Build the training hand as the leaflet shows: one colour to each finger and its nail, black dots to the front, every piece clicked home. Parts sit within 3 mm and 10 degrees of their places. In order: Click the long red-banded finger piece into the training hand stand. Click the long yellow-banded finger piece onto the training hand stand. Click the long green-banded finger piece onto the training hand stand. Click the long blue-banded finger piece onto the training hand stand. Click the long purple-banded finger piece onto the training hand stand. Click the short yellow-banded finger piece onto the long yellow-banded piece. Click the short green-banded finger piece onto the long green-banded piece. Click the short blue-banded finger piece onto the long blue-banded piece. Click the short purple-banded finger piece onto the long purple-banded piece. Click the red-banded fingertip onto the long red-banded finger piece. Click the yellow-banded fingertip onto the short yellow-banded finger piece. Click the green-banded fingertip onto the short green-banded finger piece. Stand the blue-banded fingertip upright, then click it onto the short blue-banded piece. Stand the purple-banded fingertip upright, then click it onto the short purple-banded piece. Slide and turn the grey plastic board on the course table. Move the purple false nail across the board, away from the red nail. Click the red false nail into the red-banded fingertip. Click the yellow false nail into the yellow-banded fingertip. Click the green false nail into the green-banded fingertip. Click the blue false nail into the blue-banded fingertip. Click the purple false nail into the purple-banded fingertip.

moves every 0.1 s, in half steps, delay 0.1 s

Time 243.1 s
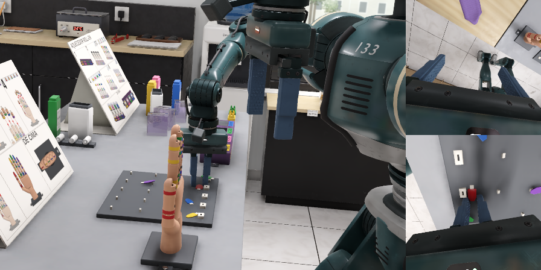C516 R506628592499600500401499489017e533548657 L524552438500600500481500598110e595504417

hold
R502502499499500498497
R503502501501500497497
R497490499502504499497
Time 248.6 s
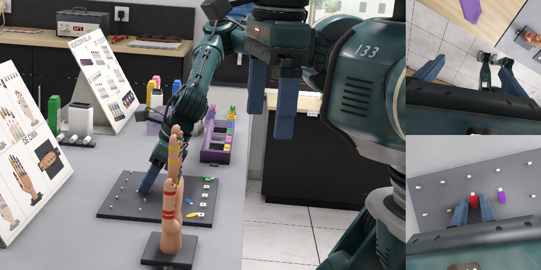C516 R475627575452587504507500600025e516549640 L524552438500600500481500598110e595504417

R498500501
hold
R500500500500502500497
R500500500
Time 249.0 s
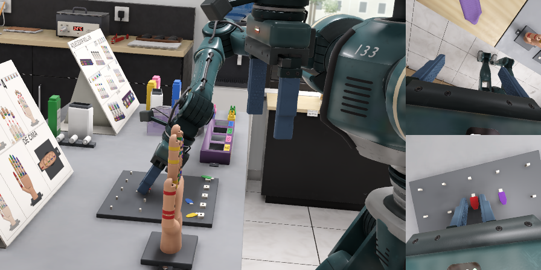C516 R475627575450587504507500600025e516549640 L524552438500600500481500598110e595504417

R500500500500500500497
hold
R500500500500500500497
hold
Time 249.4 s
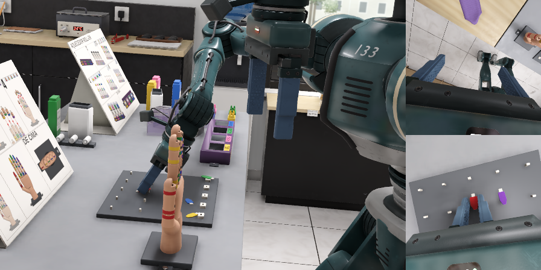C516 R475627575450586504508500600019e516549640 L524552438500600500481500598110e595504417

R500500500500500500497
hold
R503498501499500498497
R515484499499500487497
R530470497498500471497e506470506
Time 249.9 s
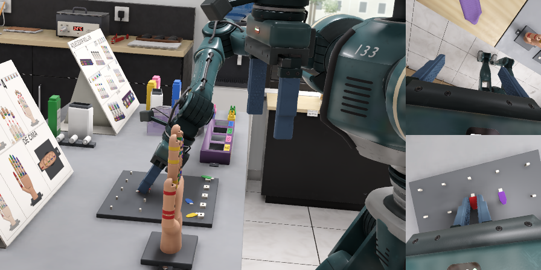C516 R475627575450587504508500600016e516549640 L524552438500600500481500598110e595504417

R545472496496500452497e503468501
R557484496494500435497e500478496
R562490493493500424500e492494490
R562490493492500422500e487504484
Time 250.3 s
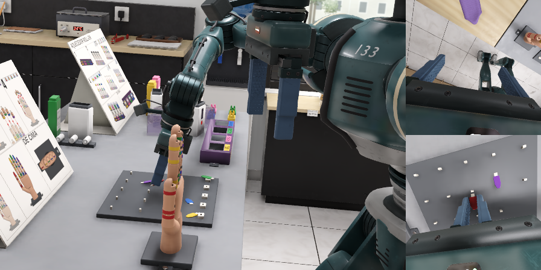C516 R484622575481598502508499600016e517543641 L524552438500600500481500598110e595505417

R562490493492500422500 Le499498498
R561494494493500424500
R562492493493500424500
R564494492494502426500e480536468
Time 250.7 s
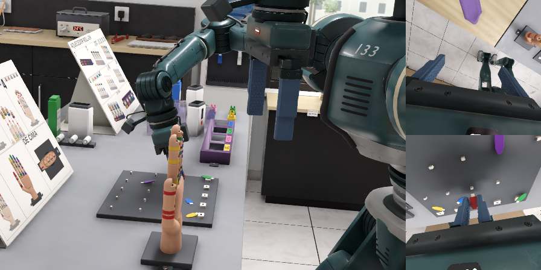C516 R497620573536593497508500600016e514547637 L524553438500600501481500598110e595504417

R553508493495502446500e483532473
R535520497498500467497
R518516499
R507504501500500496500
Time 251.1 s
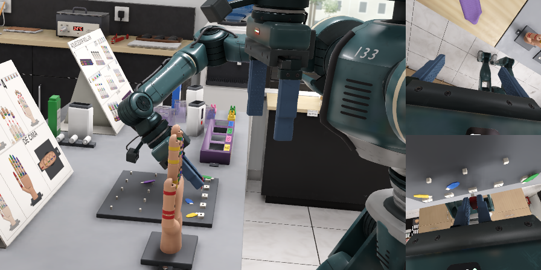C516 R508622572570571494508500600016e511554632 L524553438500600501481500598110e595506417

hold
hold
hold
hold
R501504502
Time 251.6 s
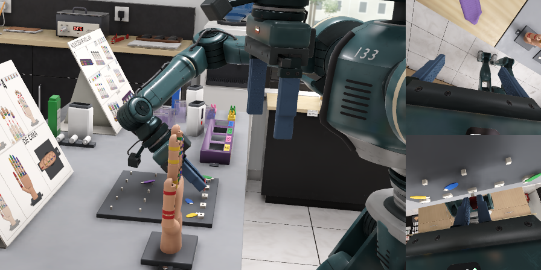C516 R509622572571570494508500600016e510554631 L524552438500600500481500598110e595505417

R501506502
hold
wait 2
R503502501
hold
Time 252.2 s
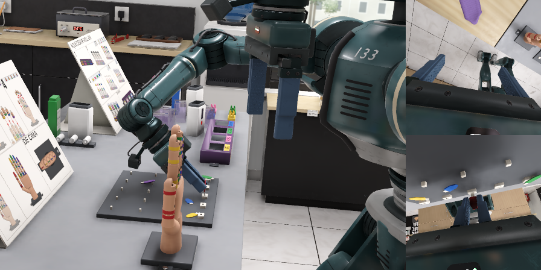C516 R509623573571570494508500600016e511555632 L524552438500600500481500598110e595505417

R502502499
R502504499
R500504500
R500504500
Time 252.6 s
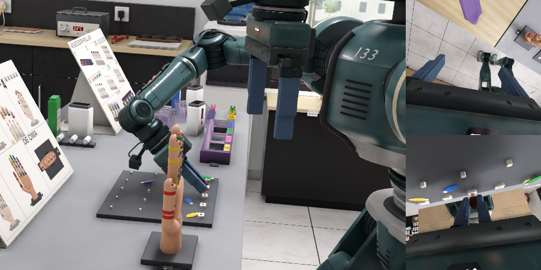C516 R509623572571570494508500600016e511555632 L524552438500600500481500598110e595505417

R500504500
hold
hold
R500504500
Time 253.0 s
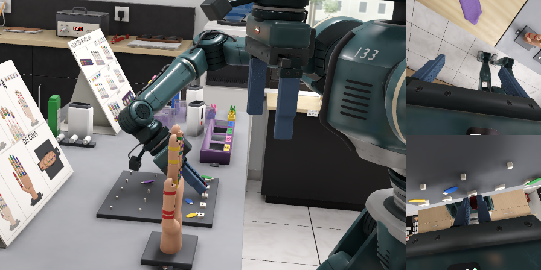C516 R509624573571570494508500600016e511555631 L524552438500600500481500598110e595505417

R500506500
R500506500
hold
hold
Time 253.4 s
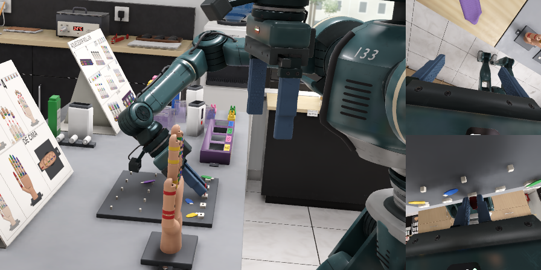C516 R509625573571570494508500600016e510556631 L524552438500600500481500598110e595505417

R500500500500500500510
hold
hold
hold
R500496500
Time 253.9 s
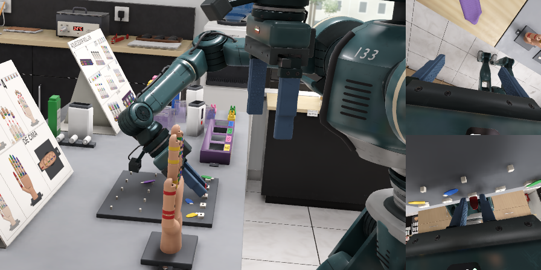C516 R509625573571570494508500600026e510556631 L524552438500600500481500598110e595505417

R500474500501496502500
R501454502500490504500
R500462504499470514500
R498482508497450524500
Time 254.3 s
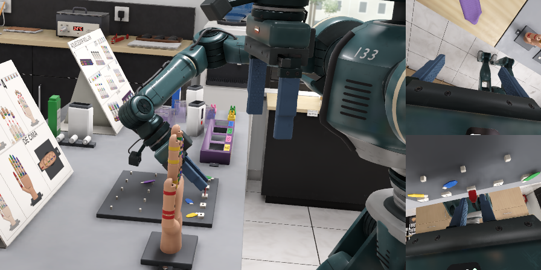C516 R509620573570571497505500600026e511553632 L523552438500600500481500598110e595505417

R498494508496440530500e490470482
R497498506492438532500
R496498505489438529500
R496498502485438527500
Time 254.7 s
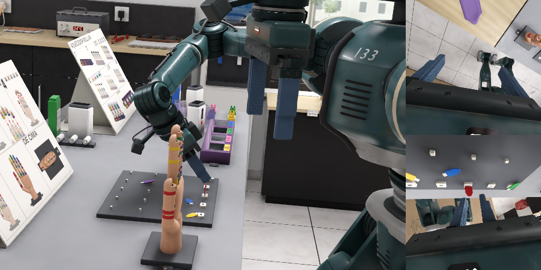C516 R509618574551584519465500594026e509547629 L524552438500600500481500598110e595505417

R496498502482440526500
R497498499479440523500e512484518
R498500496475438521500
R500500496474438519500
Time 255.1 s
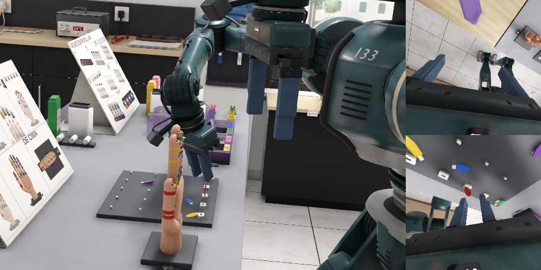C516 R508617575523594524427500568026e511544632 L524552438500600500481500598110e595505417

R502500495472440515500
R504500491472442511500
R507506492474446507500e529504541
R510510492478454505500e526508531
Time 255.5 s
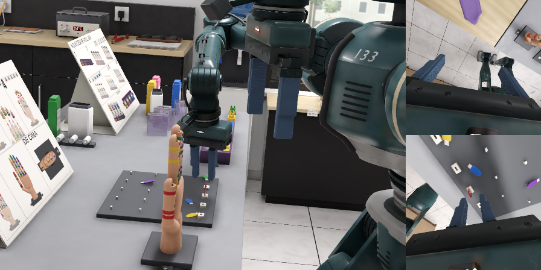C516 R508617573503599511404500529026e516545640 L524552438500600500481500598110e595506417

R507508496486474503500e518506520
hold
hold
hold
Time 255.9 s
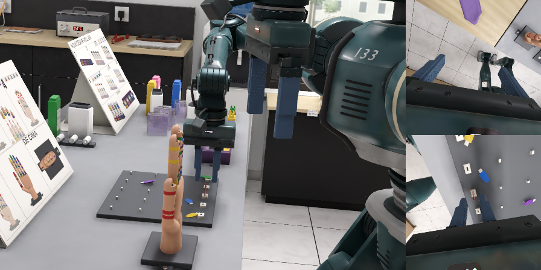C516 R510618572499600500400499508026e520545645 L523552438500600500481500598110e595505417

R500512500499498498497
R498524501
R498526501500498500497
R500522500
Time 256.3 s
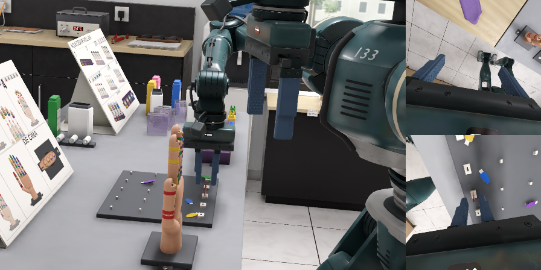C516 R509622572500600500400500507020e519547644 L524552438500600500481500598110e595505417

R500512500500500500497
hold
hold
hold
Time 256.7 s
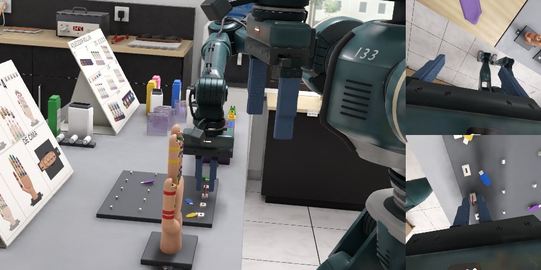C516 R509624572500600500400500506017e519548644 L524552438500600500481500598110e595505417

R500500500500500500483
hold
hold
hold
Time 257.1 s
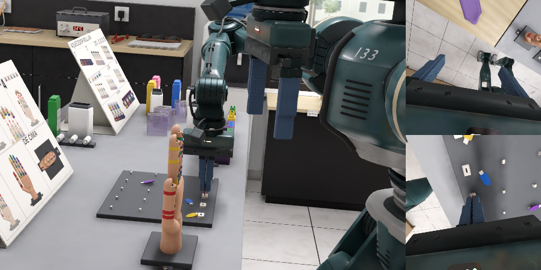C516 R509624572500600500400500507001e519548644 L524552438500600500481500598110e595505417

R501486497
R498462492
R494434476
R489416451
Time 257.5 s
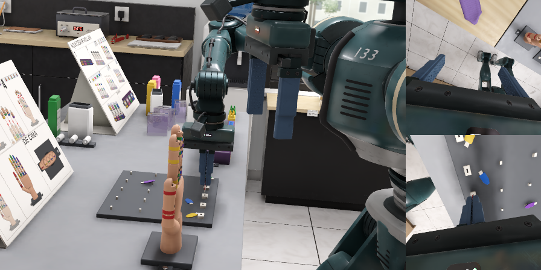C516 R509618571500600500400500507001e519547644 L524552438500600500481500598110e595505417

R485406435e464448442
R484404425
R483404418500502500500
R482406414
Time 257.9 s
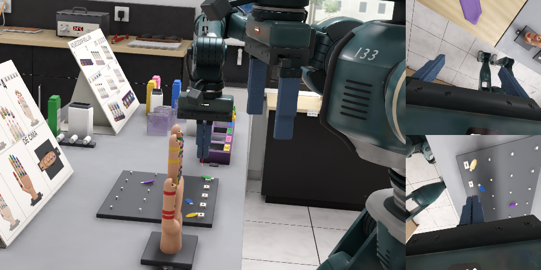C516 R507598557500600500400500507001e513537634 L524552438500600500481500598110e595505417

R481408412
R480412410e481448412
R479416409
R480418406500502500500
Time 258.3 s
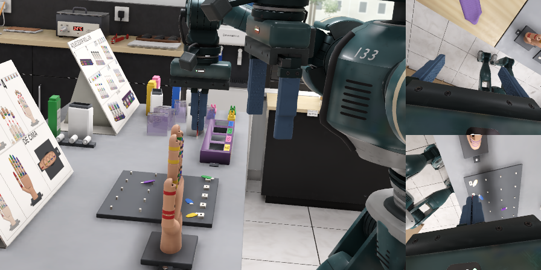C516 R503579538500600500400500507001e507526616 L523552438500600500481500598110e595505417

R478422402
R478428398
R477440392e513470386
R475454384
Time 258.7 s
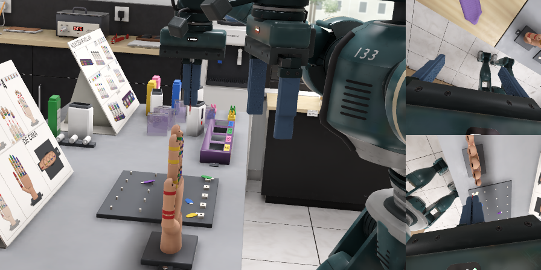C516 R499562516501600500400501508001e507519594 L523552438500600500481500598110e595505417

R476490390
R479540400499502503500
R483576427
R490590460e495542466
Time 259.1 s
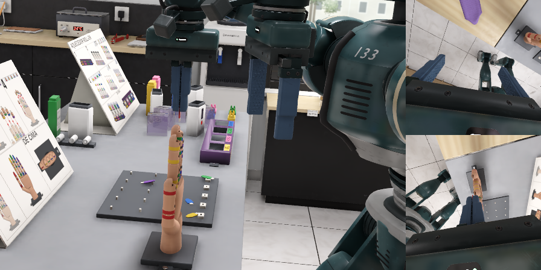C516 R495564494501600501400501509001e511519568 L524552438500600500481500598110e595505417

R494586485e490534494
R496568497
R498542501
R498520501
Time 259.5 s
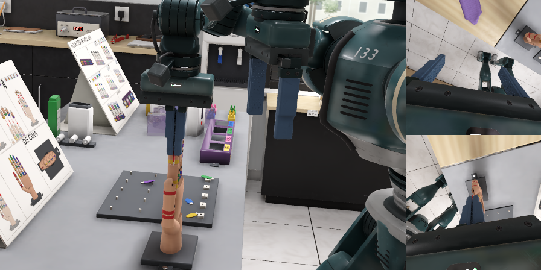C516 R494580490500600500400500509001e509528564 L523552438500600500481500598110e595505417

R500504500
hold
hold
R501510502
R502520504
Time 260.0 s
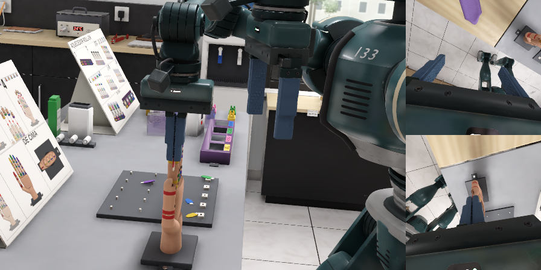C516 R494581490500600500400500509001e509528564 L524552438500600500481500598110e595505417

R502524504
R501518502
R498514501
R497514499
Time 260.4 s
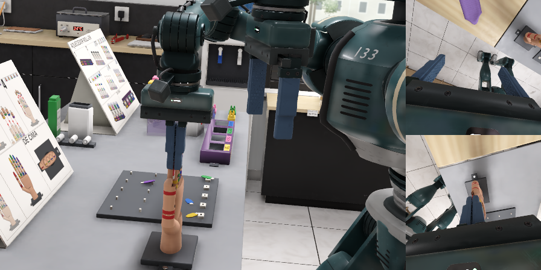C516 R494585491500600500400500509001e508530565 L523552438500600500481500598110e595505417

R497514499
R498514501
R500514500
R500514500
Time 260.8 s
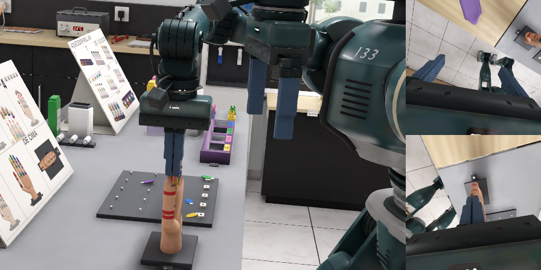C516 R494588491500600500400500509001e508532565 L524552438500600500481500598110e595505417

R500514500
R500516500
R500518500
hold
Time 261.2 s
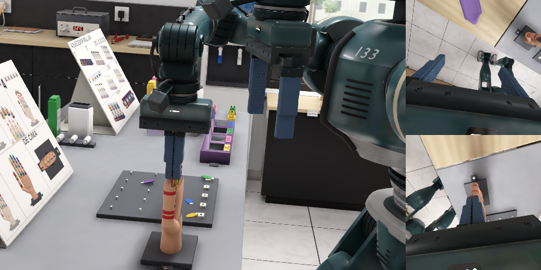C516 R494589491500600500400500509001e508532565 L524552438500600500481500598110e595505417

R500512500
R500508500
R500502500
R500498500
hold
